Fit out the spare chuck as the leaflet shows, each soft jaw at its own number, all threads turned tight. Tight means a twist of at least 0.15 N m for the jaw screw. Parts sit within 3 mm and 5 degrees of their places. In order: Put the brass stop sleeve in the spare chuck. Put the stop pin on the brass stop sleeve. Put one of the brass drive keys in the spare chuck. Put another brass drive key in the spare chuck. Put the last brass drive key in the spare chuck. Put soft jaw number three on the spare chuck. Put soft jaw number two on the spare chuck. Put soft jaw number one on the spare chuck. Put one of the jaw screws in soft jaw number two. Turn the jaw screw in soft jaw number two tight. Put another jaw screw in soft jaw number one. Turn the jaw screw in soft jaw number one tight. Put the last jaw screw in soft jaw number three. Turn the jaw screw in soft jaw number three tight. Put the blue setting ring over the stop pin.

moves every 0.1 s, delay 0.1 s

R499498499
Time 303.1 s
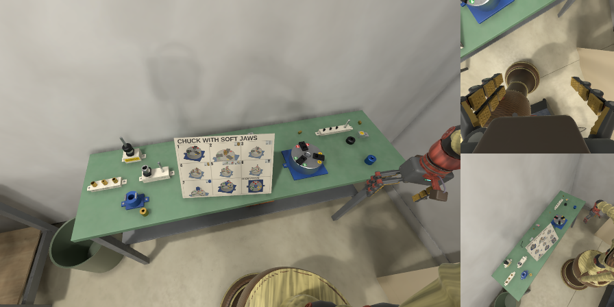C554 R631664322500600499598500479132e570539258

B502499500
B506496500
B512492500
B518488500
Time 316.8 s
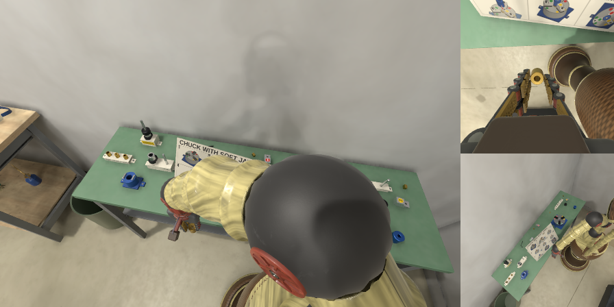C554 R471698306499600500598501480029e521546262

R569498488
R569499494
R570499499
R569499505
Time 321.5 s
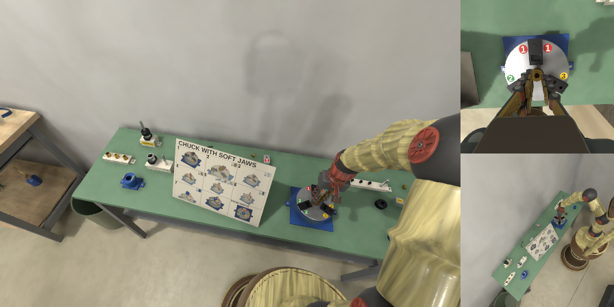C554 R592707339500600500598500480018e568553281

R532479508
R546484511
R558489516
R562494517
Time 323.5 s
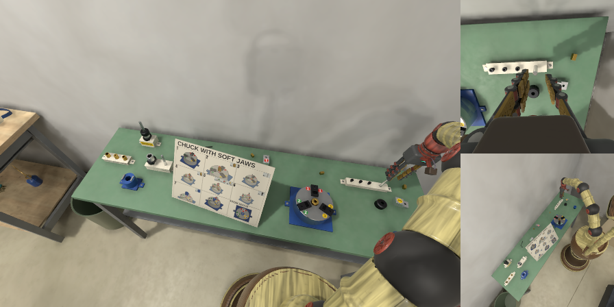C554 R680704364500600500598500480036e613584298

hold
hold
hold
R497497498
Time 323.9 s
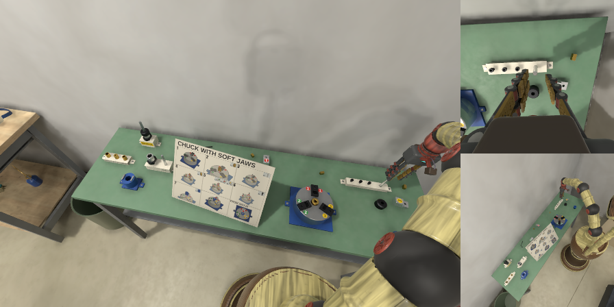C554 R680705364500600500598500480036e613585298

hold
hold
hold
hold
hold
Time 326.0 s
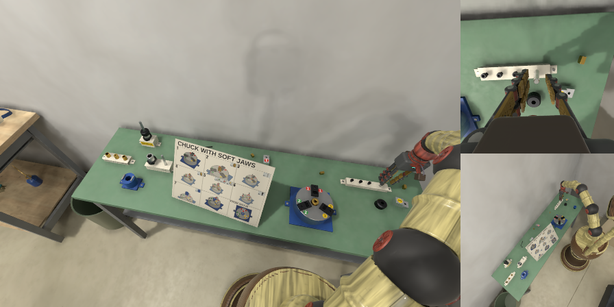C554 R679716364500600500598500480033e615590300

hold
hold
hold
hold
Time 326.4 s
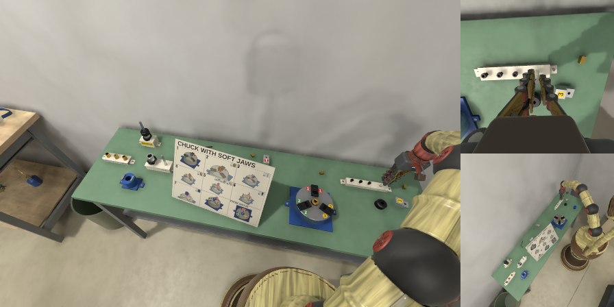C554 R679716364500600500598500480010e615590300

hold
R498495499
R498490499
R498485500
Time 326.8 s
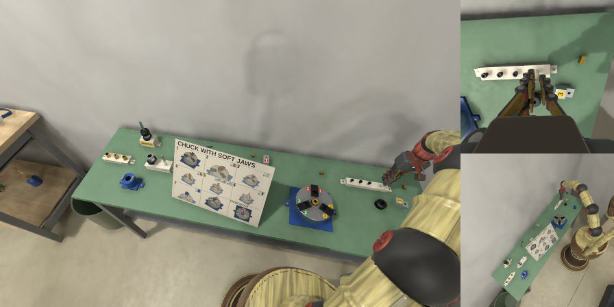C554 R678715364500600500598500480010e615590300

R499483499
R497478499
R493470497
R482461495
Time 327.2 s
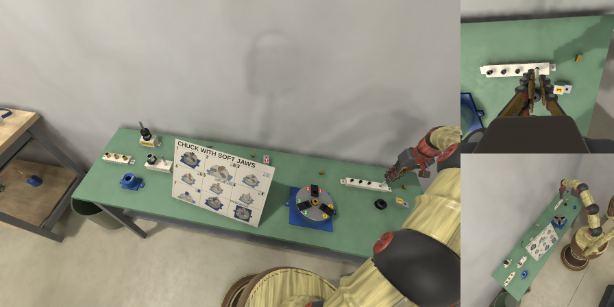C554 R678707364500600500598500480010e612585298

R467458490
R452463486
R442472483
R437484481
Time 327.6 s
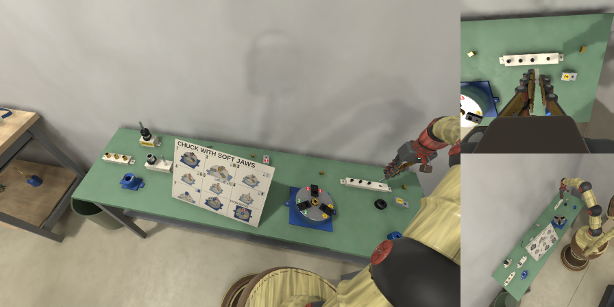C554 R662693359501600501598499480010e600569292

R435492481
R435498481
R435499481
R434499481
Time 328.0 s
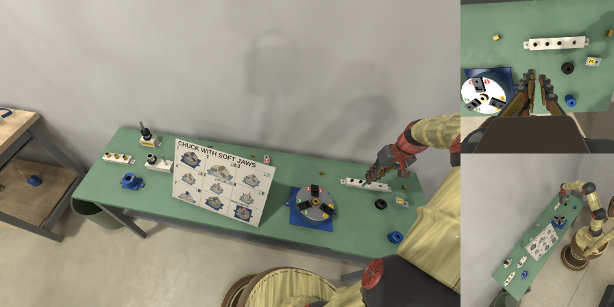C554 R637692352501600501598499480010e586557285

R434498481
R434499480
R434500481
R436502481
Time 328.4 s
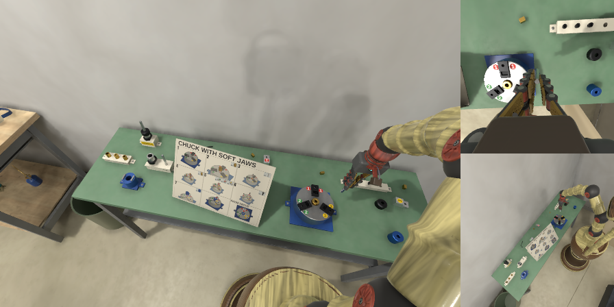C554 R612692345501600500598499480010e573550278

R440503483
R452505485
R467509490
R483509494
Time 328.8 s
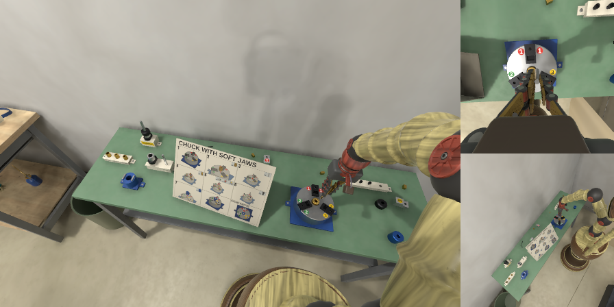C554 R593694340501600500598499480010e565547274

R493506497
hold
hold
hold
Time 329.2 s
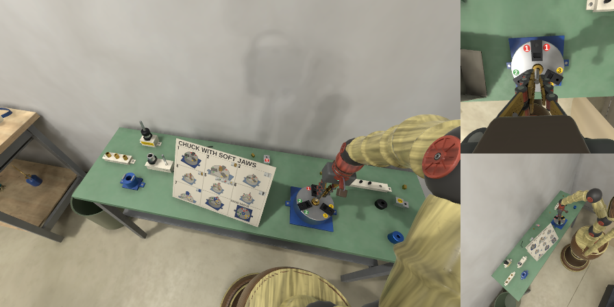C554 R591696339500600500598500480010e565548274

hold
hold
R502498499
hold
hold
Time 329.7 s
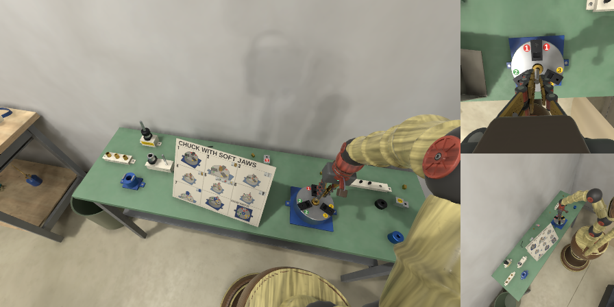C554 R591695339500600500598500480010e565548274

hold
R500499499
R500501499
R501502499
R501503499
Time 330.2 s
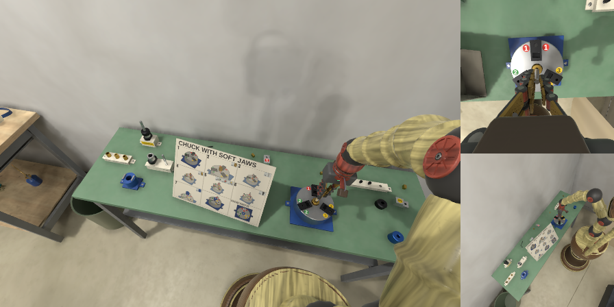C554 R591696339500600500598500480010e565548275

R501504499
R500505498
R500505498
R500504499
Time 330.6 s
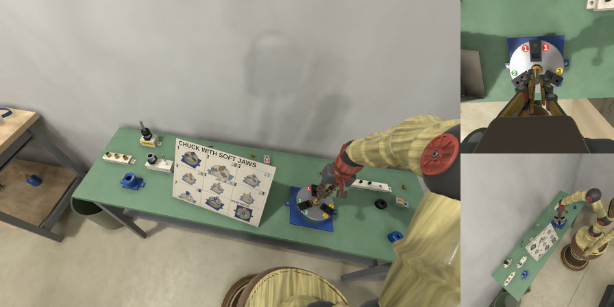C554 R591698339500600500598500480009e566549276

R500504499
R500504499
R500505498
R500505499
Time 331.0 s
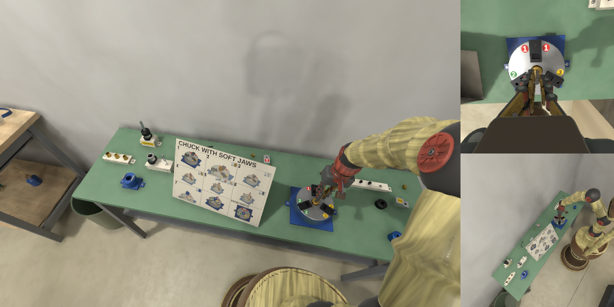C554 R591701339500600500598500480009e566550277

R500505499
R500504499
R500504499
R500504499
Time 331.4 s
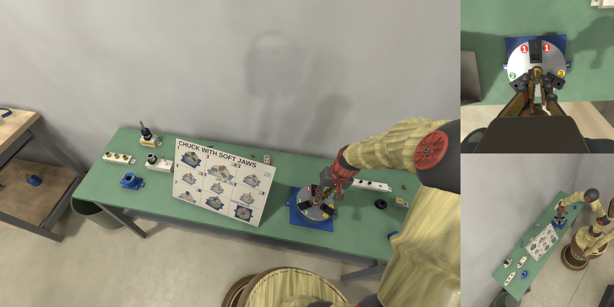C554 R591703339500600500598500480009e567551279

R500504499
R500504499
R501504499
hold
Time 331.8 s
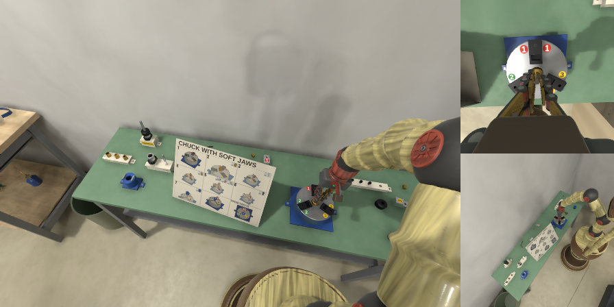C554 R591705339500600500598500480009e568552280

R500498499
hold
hold
hold
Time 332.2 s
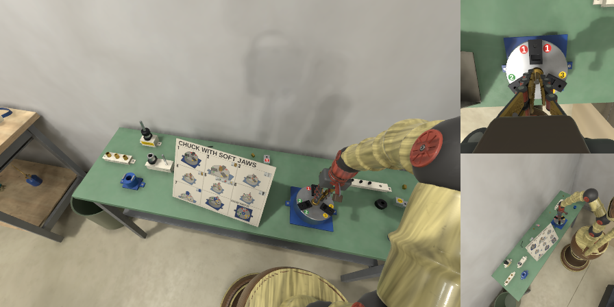C554 R591705339500600500598500480009e567552280

hold
hold
R500499498500500500519
hold
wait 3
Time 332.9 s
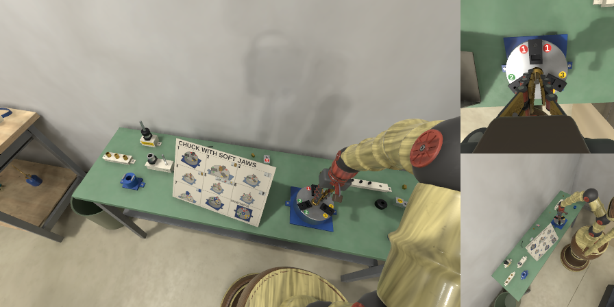C554 R591705339500600500598500480009e567552280

hold
hold
hold
hold
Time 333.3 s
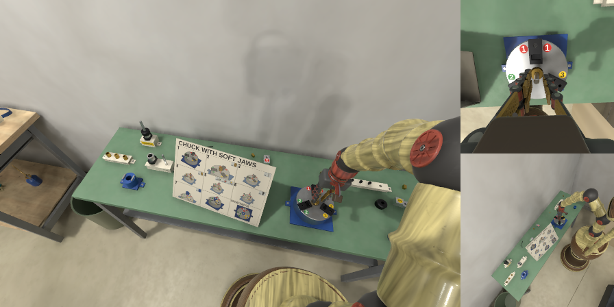C554 R591706339500600500598500480028e567552280

hold
R501496499
R501489499
R502481499
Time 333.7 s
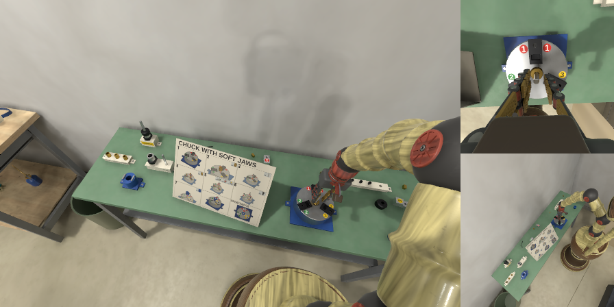C554 R591704339500600500598500480028e567552279

R507476500
R517477502500501500500
R535483506
R551489510500501500500
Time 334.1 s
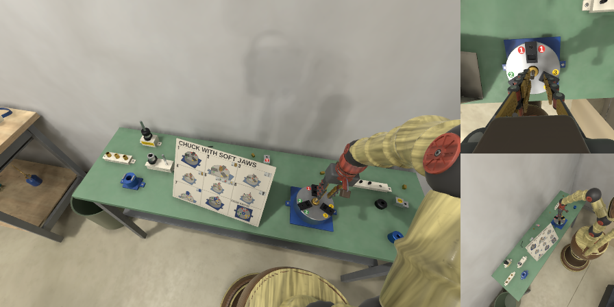C554 R598696341500600500598500479028e569549276

R562493513500502500500
R566495513
R567497512500502499500
R566498511500503499500
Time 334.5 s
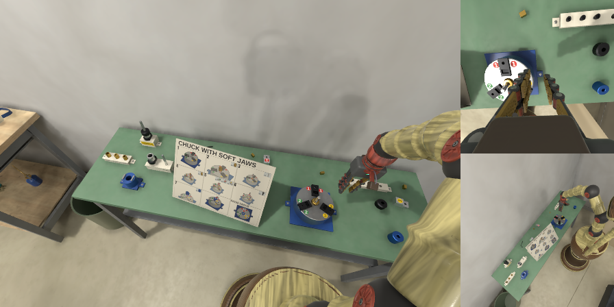C554 R623695346499600500597501477028e580554281

R565498512500503499500
R565498512500503499500
R564498513500503498500
R564499512500503498500
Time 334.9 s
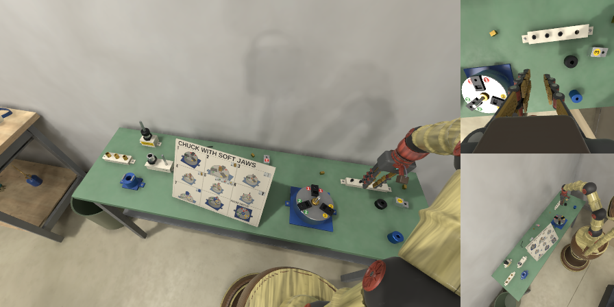C554 R649695351499600499596501473028e594562287

R564498513501503498500
R564498512501503499500
R564498513501503499500
R564500513500503499500
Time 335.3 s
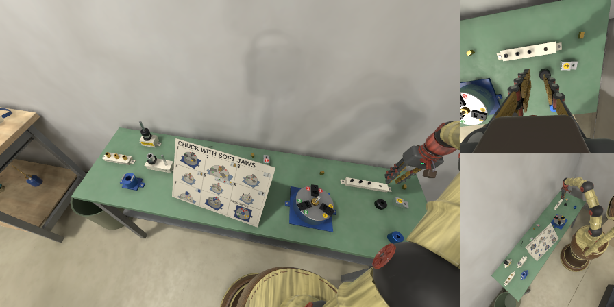C554 R674694356499600500595501469028e608574292

R564505513500503498500
R562511512
R555522511501502499500
R548532510501502499500
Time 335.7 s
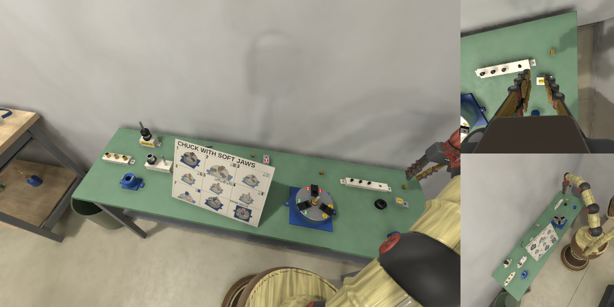C554 R699699361499600499594501466028e623594297

R535543507501502498500
R523547505501502498500
R510540502
R502528501
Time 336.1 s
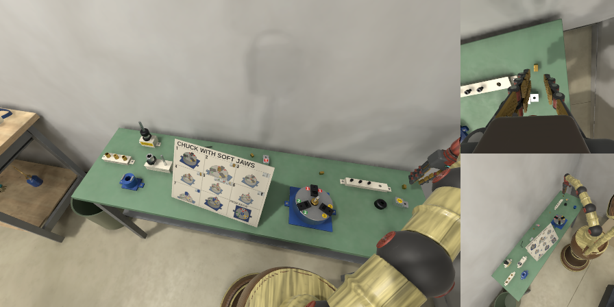C554 R710717363499600500593501463028e631616300

R498513500
R497504499500500499500
hold
hold
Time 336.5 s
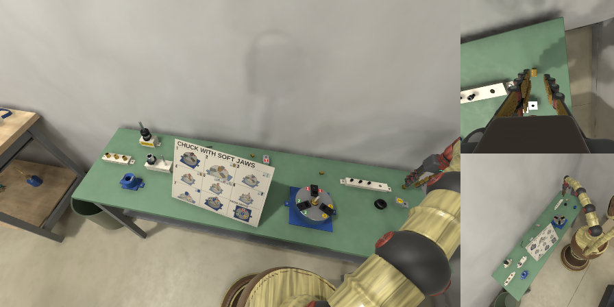C554 R710721363500600500593500463028e632618301

R498499499
hold
hold
R496497499
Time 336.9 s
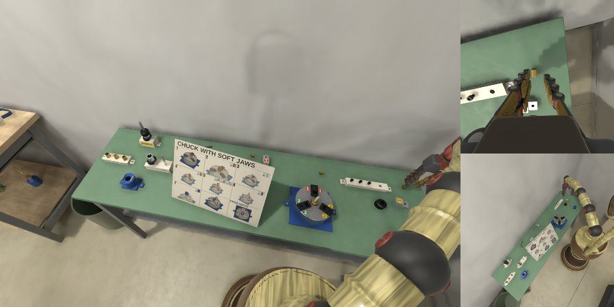C554 R710721363500600500593500463028e632618301

hold
hold
hold
R496507500
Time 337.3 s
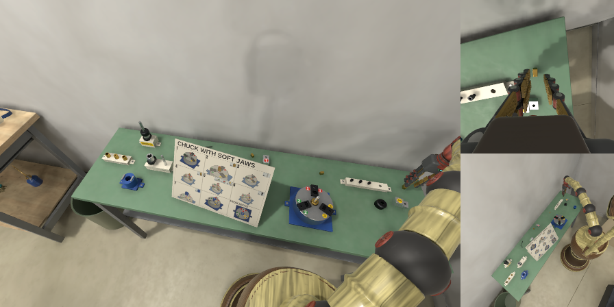C554 R710721363500600500593500463028e632617301

R495515502
R494519502
R497514501
R498508499
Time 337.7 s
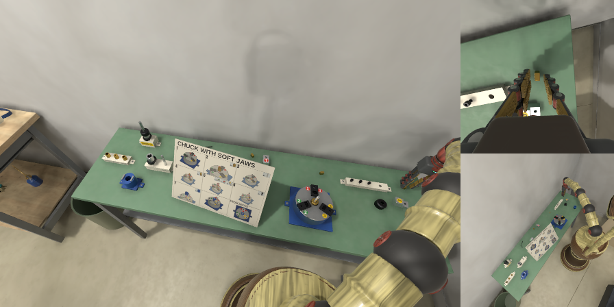C554 R709728364500600500593500463028e632621302

hold
hold
hold
hold
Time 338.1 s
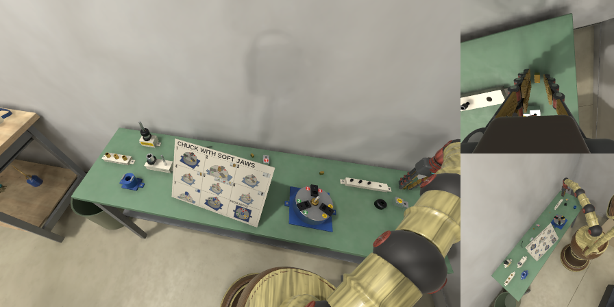C554 R709729364500600500593500463028e632622302

R498498499500501500472
hold
hold
hold
hold
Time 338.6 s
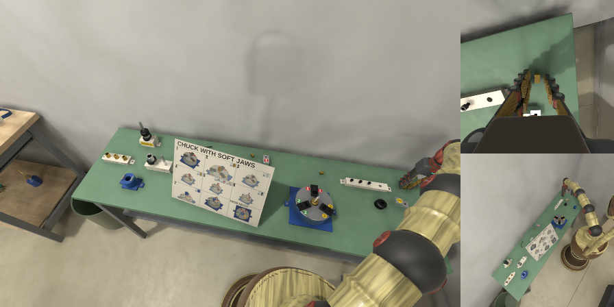C554 R709729365500600500593500462024e632622302

hold
hold
hold
R498492498
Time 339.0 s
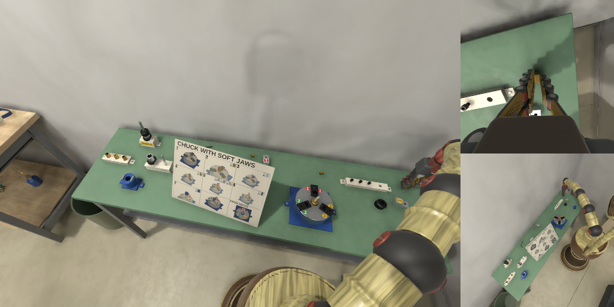C554 R709729365500600500593500462011e632622302

R498482498500499499500
R496467498500498499500
R493453498500497500500
R486443496500495500500
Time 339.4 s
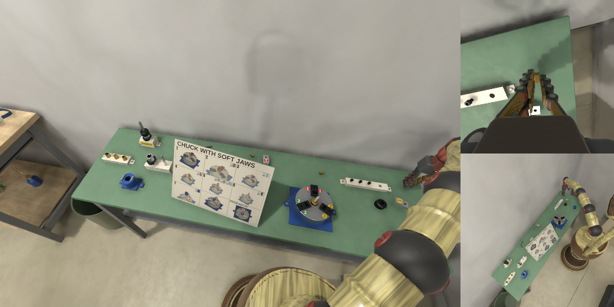C554 R708721364501600500593499464011e629613301

R478439494500494500500
R466443492500493500500
R455451490500492501500
R445464488499492501500
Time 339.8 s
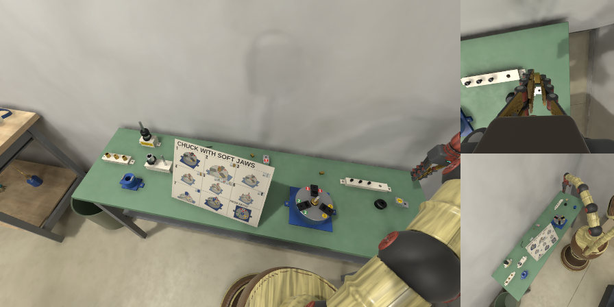C554 R699699362501600501596499472011e620589296

R439477486499491501500
R435488485499491501500
R433495485499490502500
R433498485499490501500
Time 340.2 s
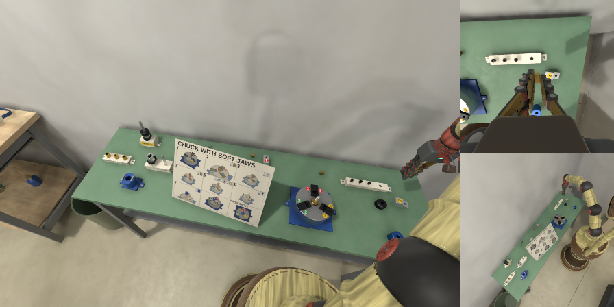C554 R675691357501600501599499484011e605571290

R433499485499490501500
R433499485499490501500
R433498484500489501500
R433499484500489501500
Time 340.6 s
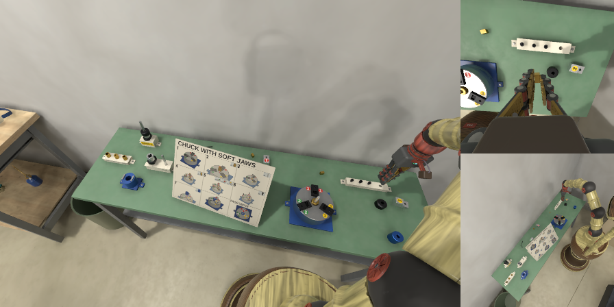C554 R650691351501600500600499498011e591559285

R433499485500490501500
R434499485499490501500
R434499485499490501500
R433500485499491501500
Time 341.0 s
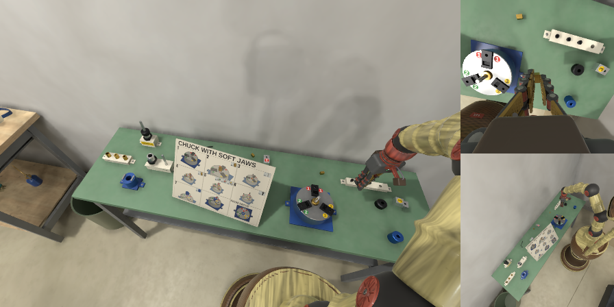C554 R624691346502600500599498512011e577552278

R433500485500491501500
R434504485500492502500
R435509485500492502500
R441519486499493502500
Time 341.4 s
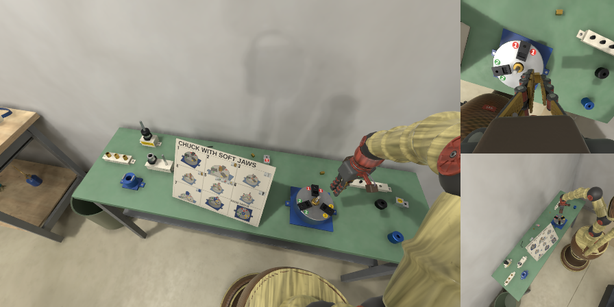C554 R599692340501600500597499523011e566547273

R451529489500494501500
R467533493500496501500
R483531496500497501500
R495521498
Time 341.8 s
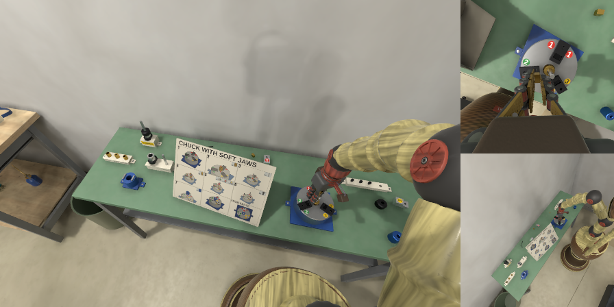C554 R581703336501600500595499531011e562550277

hold
hold
hold
hold
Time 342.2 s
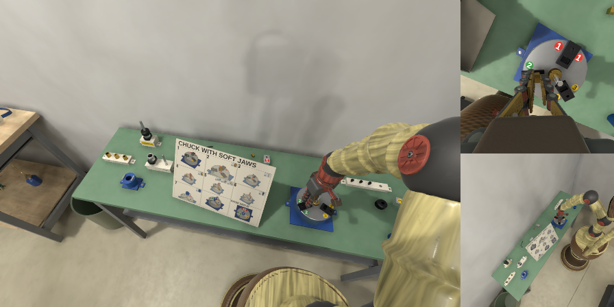C554 R580707336500600500595500531011e562552278

hold
hold
R501499499
R502499499
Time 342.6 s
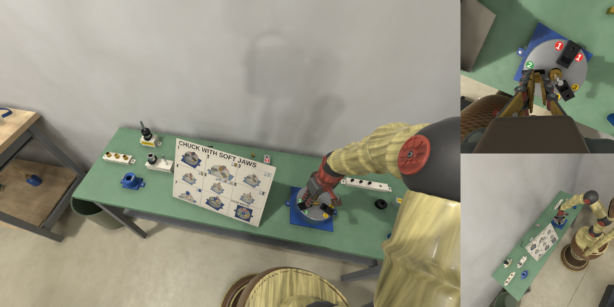C554 R581707336500600500595500531011e563552279

R503499499
R502499500
hold
hold
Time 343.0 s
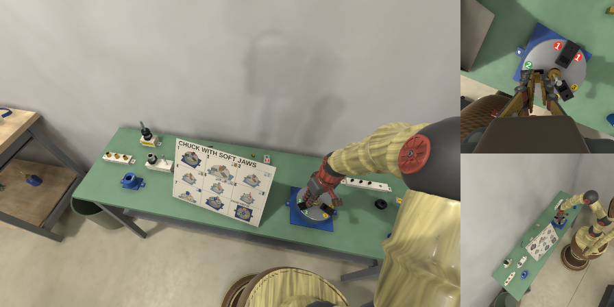C554 R581708336500600500595500531011e563552279

hold
R500499498
R500501498
R500503498
R500503498
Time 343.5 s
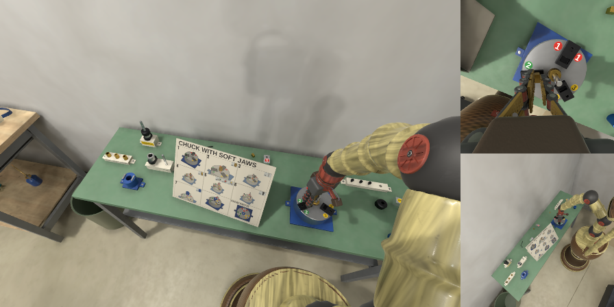C554 R581708336500600500595500531011e563552279

R500499499
hold
hold
hold
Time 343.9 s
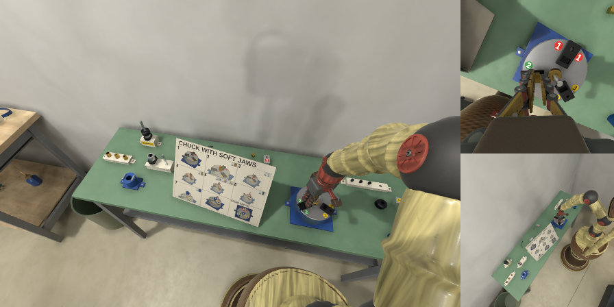C554 R581708336500600500595500531011e563552280

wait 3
R501498498
R501498498500499500500
hold
hold
R500500499
